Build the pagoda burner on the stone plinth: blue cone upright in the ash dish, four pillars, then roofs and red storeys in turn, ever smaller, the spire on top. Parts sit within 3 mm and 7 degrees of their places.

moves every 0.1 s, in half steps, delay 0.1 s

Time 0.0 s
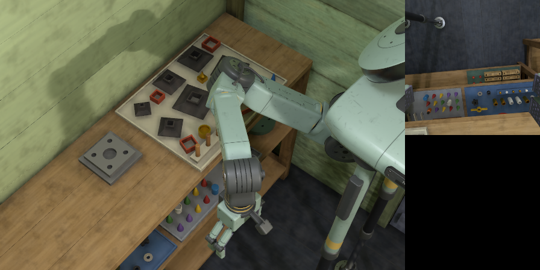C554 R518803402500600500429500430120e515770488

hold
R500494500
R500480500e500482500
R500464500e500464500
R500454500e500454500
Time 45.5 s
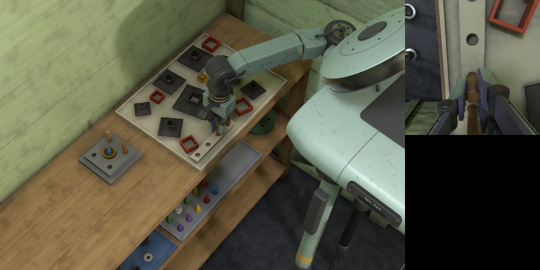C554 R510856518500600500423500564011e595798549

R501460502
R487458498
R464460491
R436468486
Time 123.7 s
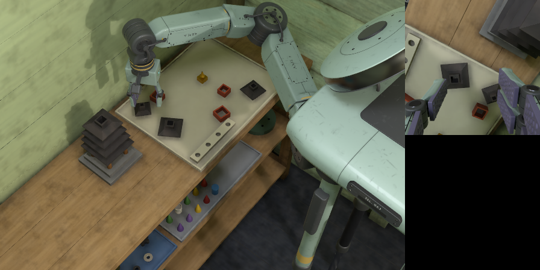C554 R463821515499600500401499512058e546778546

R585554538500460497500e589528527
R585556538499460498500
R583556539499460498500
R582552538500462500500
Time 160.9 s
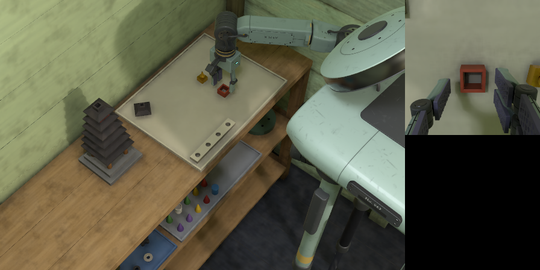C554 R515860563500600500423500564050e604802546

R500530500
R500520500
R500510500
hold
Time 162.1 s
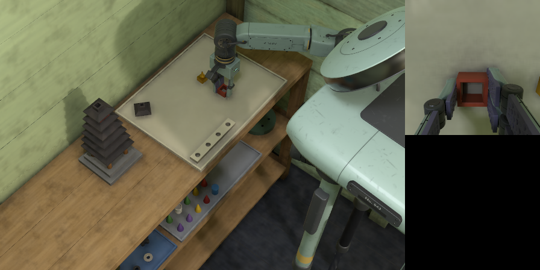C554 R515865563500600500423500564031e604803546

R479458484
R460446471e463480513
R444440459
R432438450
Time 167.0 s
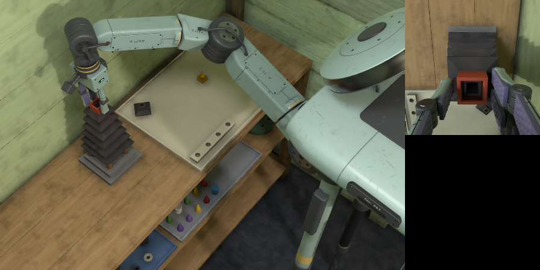C554 R427803499500600500423500564043e511768520

R510460521500508500500
R521472543500518500500
R532486565500530500493
R539500580500536500500
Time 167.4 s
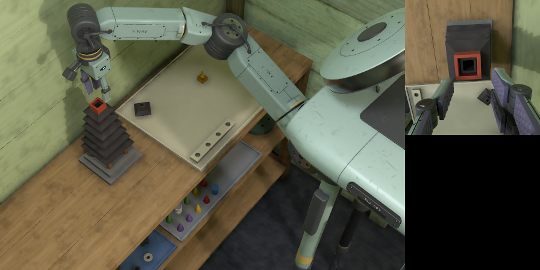C554 R431797507500600500432500573043e515765523

R540514581500538500500
R535546575500534500500
R530574563499530498500
R528594558499526498500
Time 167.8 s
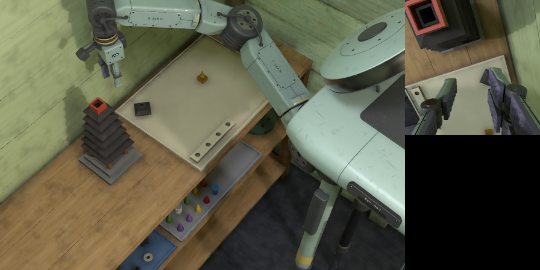C554 R438805522500600500452500588036e525768532

R526596552500524500500
R524598550500524500500
R525598547500522500500
R523600549500522500500
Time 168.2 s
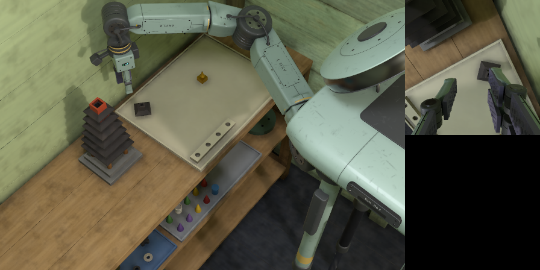C554 R444825533500600500467500594036e533777540

R523598546500522500500
R521590540500520500500
R517580535500516500500
R512562527500510500500
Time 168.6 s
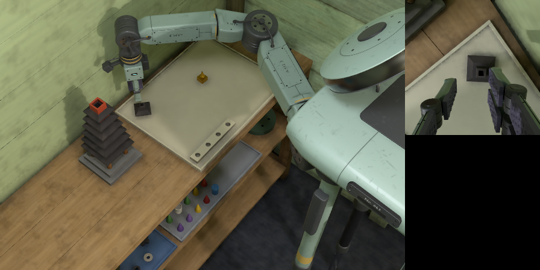C554 R448845542500600500481500598036e538786545

R508548519
R505534509
R504520505
R501508502
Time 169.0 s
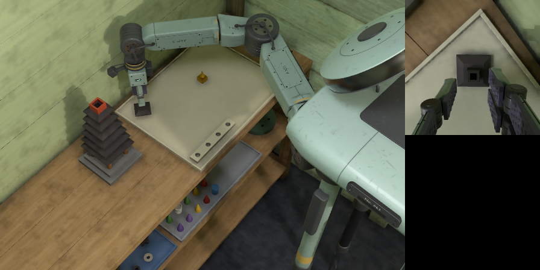C554 R449852544500600500483500599036e539790546

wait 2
R500500500
R500502500
R500512500
R500524500500502500500
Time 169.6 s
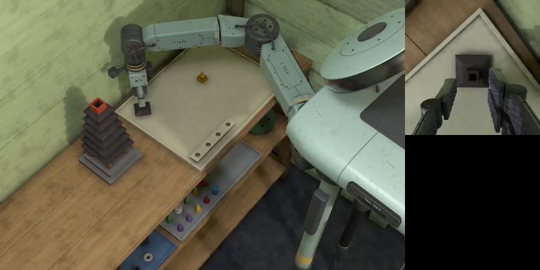C554 R449853544500600500483500599036e539790546

R500534500
R500536500500502500478
R499530498
R500520500
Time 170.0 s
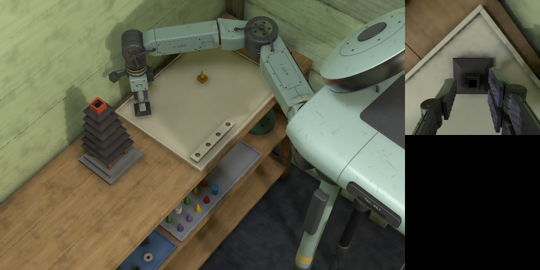C554 R449860544500600500484500599035e539793547

R500510500
hold
hold
R500500500500500500491
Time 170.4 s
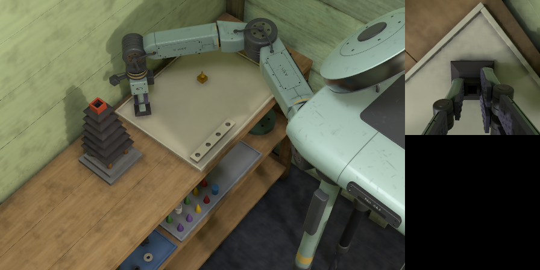C554 R449862544500600500484500599018e539794547

R500500500500500500491
R500500500500500500491
hold
R500494500
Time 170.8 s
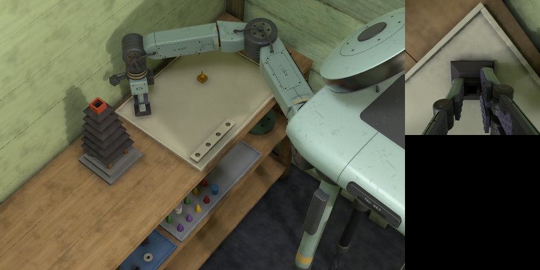C554 R449862544500600500484500599017e539794547

R500482500
R498460494500498500500
R493438485500494500500
R486418475500490500500
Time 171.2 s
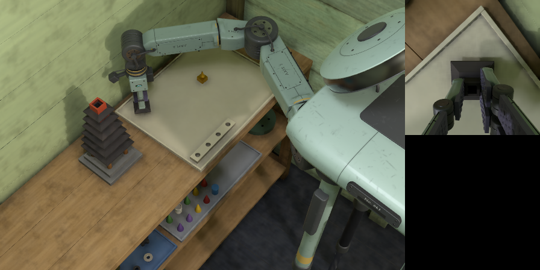C554 R448854543500600500482500598017e539790546

R483408467500486500500
R482400463500482500500
R480400462500482500500
R481400459500480500500
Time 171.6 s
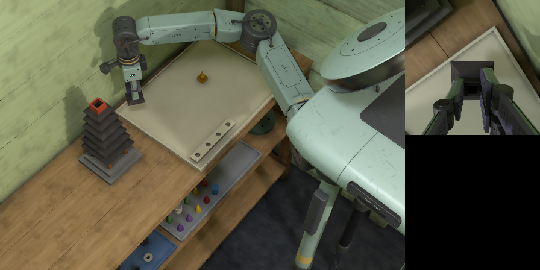C554 R445833536500600500471500596017e535780542

R479402457500480500500
R477400451500478500500
R476404450499478498500
R474404448499476498500
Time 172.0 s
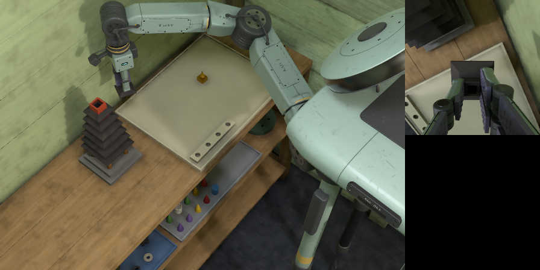C554 R440813526500600500456500590017e528771535

R474406448500474500500
R472416442502472499500
R467432433502470499500
R466450429500468500500
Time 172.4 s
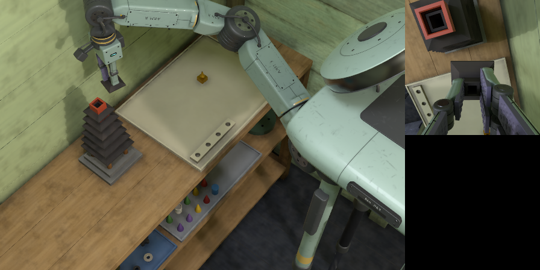C554 R434795513501600500439500579017e518764525

R467470433501470502500
R472484442501474502500
R478496453500480500500
R484506469498488501500
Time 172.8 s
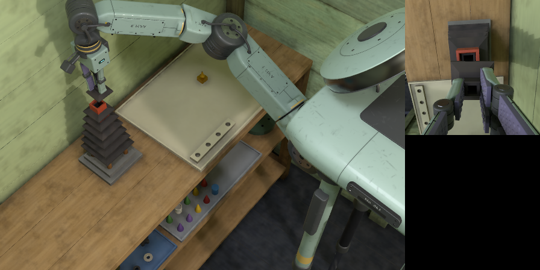C554 R428791501500600501425500567017e511762517

R490512482498494501500
R498510494
hold
hold
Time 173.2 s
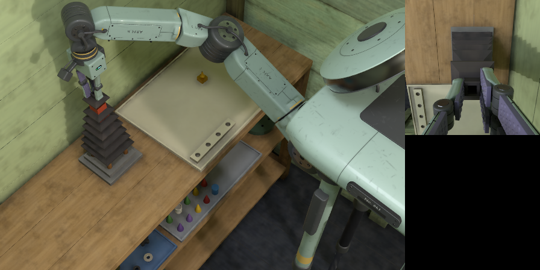C554 R427792499500600500424500565017e510763516

hold
R498508501
R500516500502500499500
R500520500
R500518500
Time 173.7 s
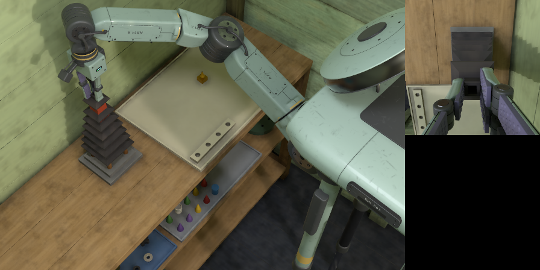C554 R427795499500600500424500565017e510764517

R500514500
R501510502
hold
R500502500
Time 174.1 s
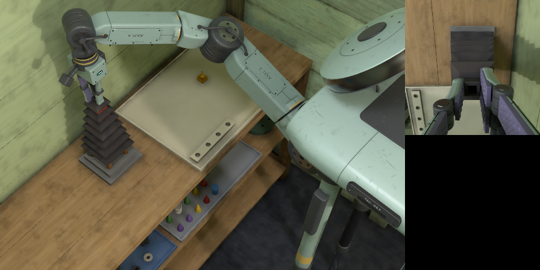C554 R427797499500600501424500565017e510765518

hold
hold
R500500500500500500512
hold
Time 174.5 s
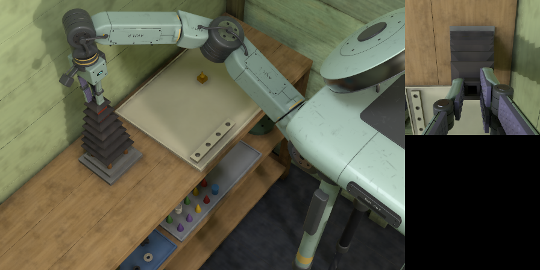C554 R427797499500600501424500565019e510765518

hold
hold
R500498500
R500488500
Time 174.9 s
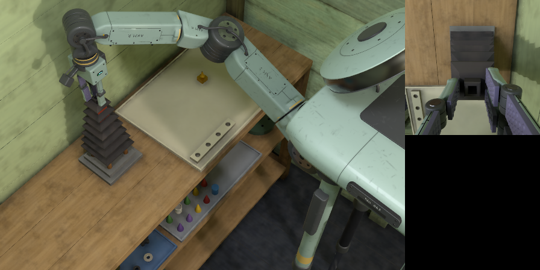C554 R427797499500600501424500565029e510765518

R501476502
R513468515
R527470532
R548482554
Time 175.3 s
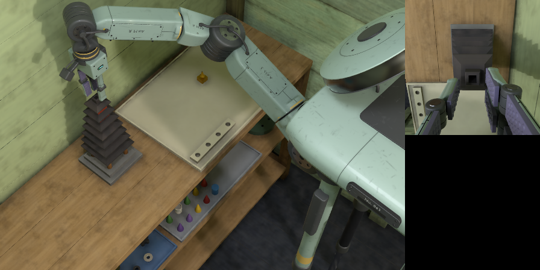C554 R430792502500600501424500565030e512763518

R565496571500502500515
R573514580500504500500
R570532579
R564548572499502498500
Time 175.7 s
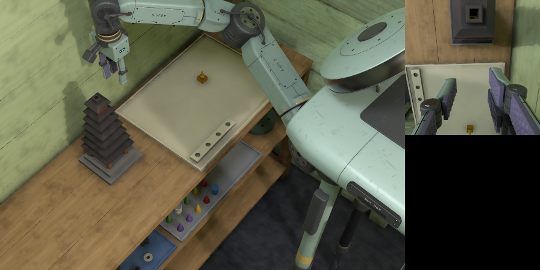C554 R444794517499600501425499566044e528764531

R564558572499502498500
R561560569499502498500e568538552
R563562568499504498500
R560562564
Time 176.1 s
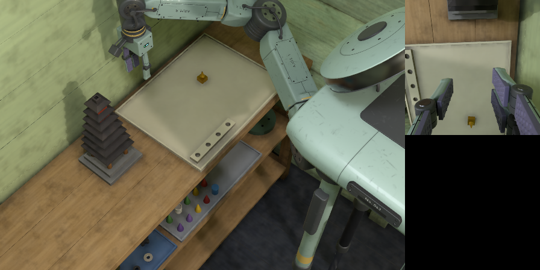C554 R457806532500600500426500567045e543771542

R561564569500502500500
R560562567500502500500
R560562567
R561562566502504499500
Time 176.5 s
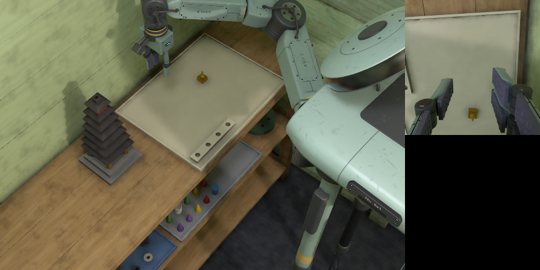C554 R469820546500600500427500568045e558779549

R563562568
R563562568500502500500
R560562567499502498500
R560560567499502498500
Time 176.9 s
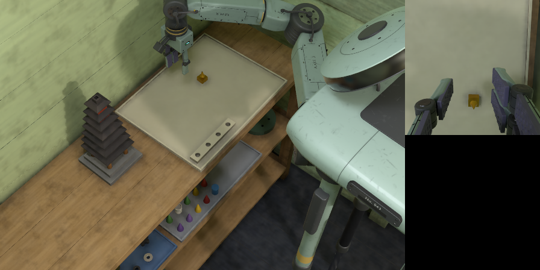C554 R482833560500600500428500570045e571786551

R558560566500502500500
R555558561500504500500
R547552552
R536544540
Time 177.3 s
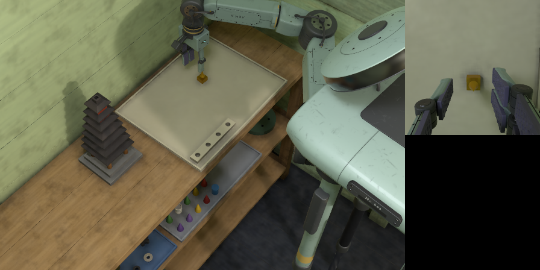C554 R494845573500600499430501571045e581793552

R525534526
R514524514
R506518508
hold
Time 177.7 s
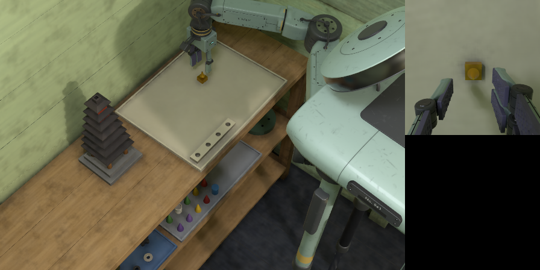C554 R497851577500600500430500571045e584796552

hold
hold
R500508500
R500520500
R500532500
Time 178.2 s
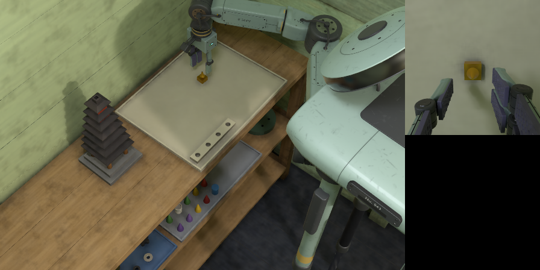C554 R497852577500600500430500571044e584797552

R500538500
R498540501
R498536501
R499534498
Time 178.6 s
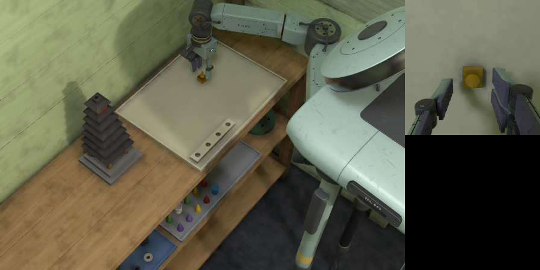C554 R497860577500600500430500571045e584801552

R500530497501500502477
R500522500
R501516502
hold
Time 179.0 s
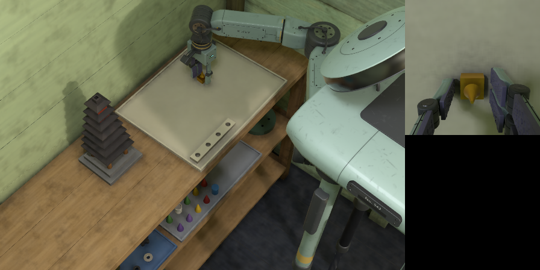C554 R497865577500600500430500571033e584803552

hold
R500500500500500500490
R500500500500500500490
R500498500500500500490
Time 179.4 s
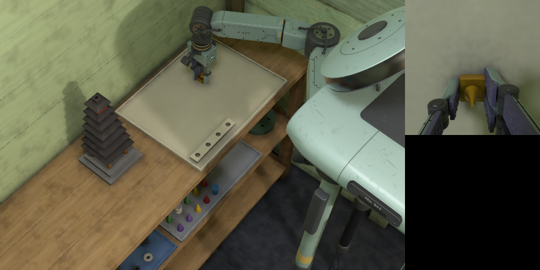C554 R497866577500600500430500571026e584803552

R500488500
R497474497e500496500
R488456486
R477444473
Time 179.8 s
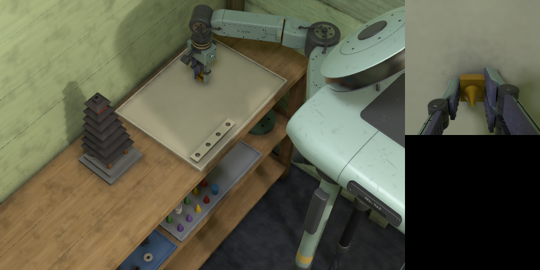C554 R497863577500600500430500571025e584802552

R460434456
R449432443499498498500
R440432436499496498500
R437428432
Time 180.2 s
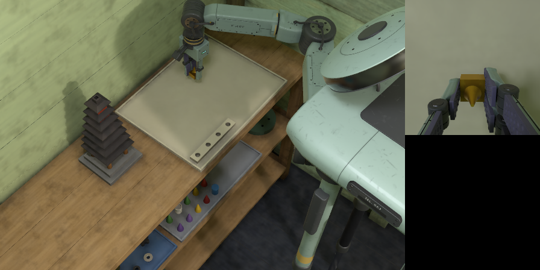C554 R488849567500600500429500571025e576794552

R439430431500498500500
R440430433500498500500
R439430431500496500500
R439430431
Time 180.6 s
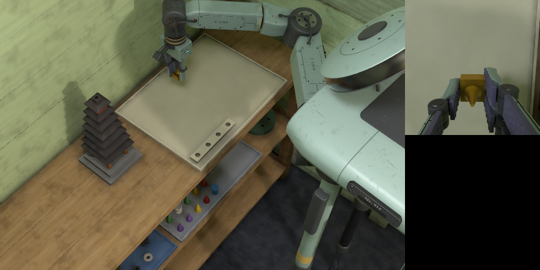C554 R475834553500600500428500569025e563786551

R440432433498498501500
R439430434498498501500
R439430434
R440430433500498500500
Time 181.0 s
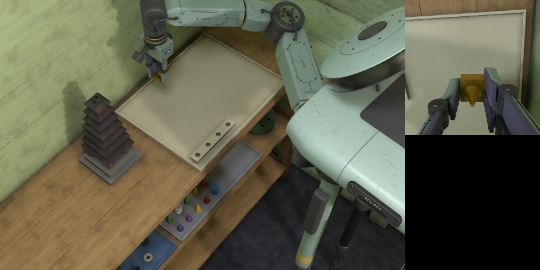C554 R463819538500600500427500568025e548777546

R440432433
R440432433500498500500
R439432434500496500500
R437430432
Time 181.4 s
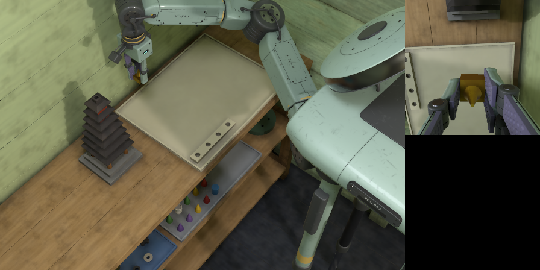C554 R450805524501600500426501567025e533769537

R439436434501498502500
R439442431501498502500
R438454430
R442468434501498502500
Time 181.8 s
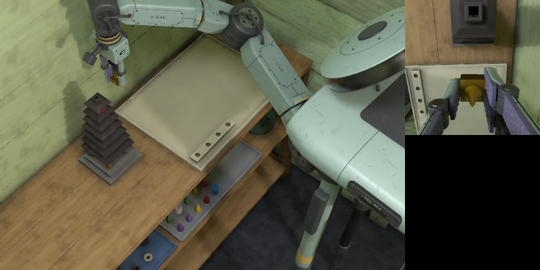C554 R437792510501600500425501566025e518763524

R452486446
R464498460
R479508478500498500500
R490510488
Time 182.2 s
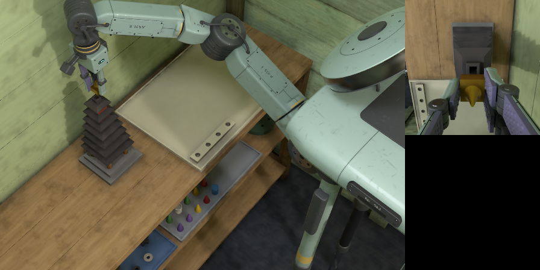C554 R428789500500600500424500565025e509762515

R496508495498500501500
hold
hold
hold
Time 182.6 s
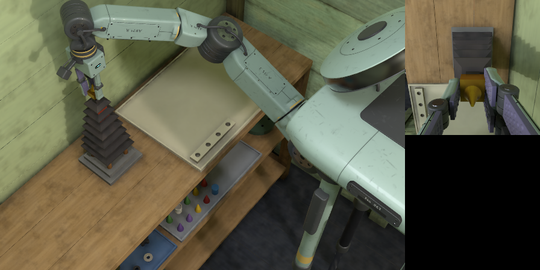C554 R427791499500600500424500565025e509763516

R500506500
R500514500500498500500
R501518502
R501518502
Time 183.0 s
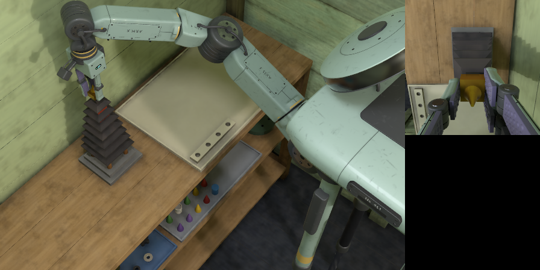C554 R427793499500600500423500564025e510764517

R500516500
R500516500
R500514500
R500512500
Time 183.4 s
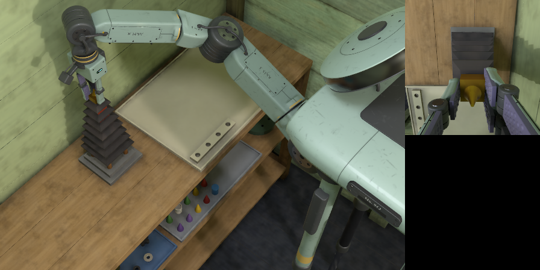C554 R427796499500600500423500564025e510766518

R500506500
hold
hold
R500500500500500500511
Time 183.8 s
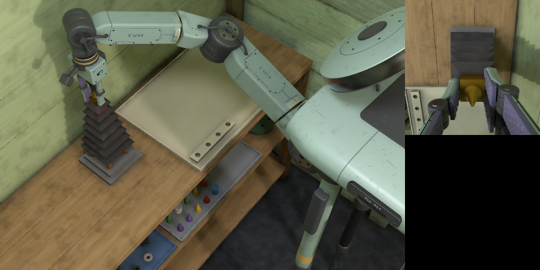C554 R427797499500600500423500564025e510766519

hold
hold
hold
hold
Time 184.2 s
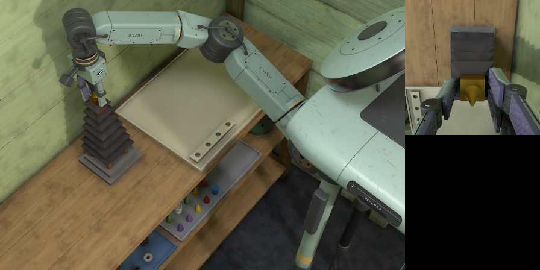C554 R427797499500600500423500564036e510766519

hold
R500494500
R500484500
R502472499
R500462500
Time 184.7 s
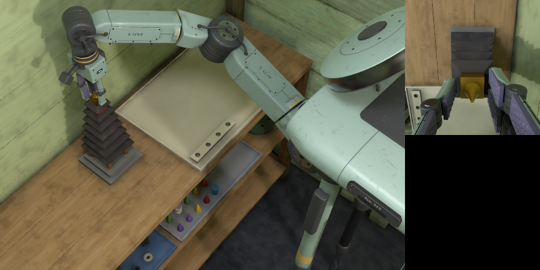C554 R427794499500600500423500564037e510765518

R500456500
R503456500
R518464503
R546472511
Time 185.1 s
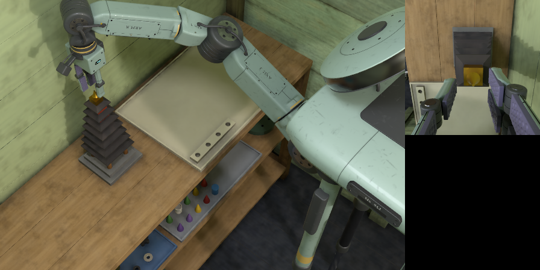C554 R428786499500600500423500564037e510761515

R572484517
R591492520
R593498520
R585500520
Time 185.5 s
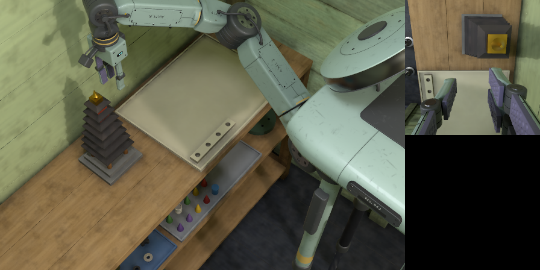C554 R445783503499600500423499564037e525759527

R568500515
R554500512
R538500507
R522502505
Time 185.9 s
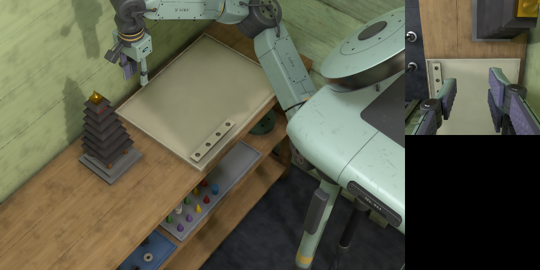C554 R457783505499600500423499564037e536759533

R513502502
hold
hold
hold
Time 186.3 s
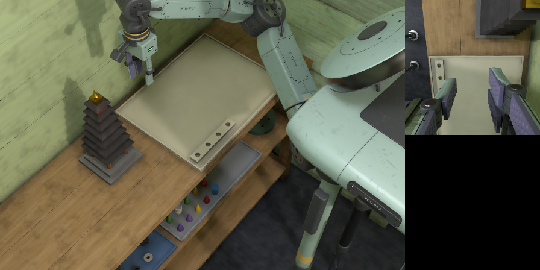C554 R459784506500600500423500564037e537759534

hold
hold
hold
hold
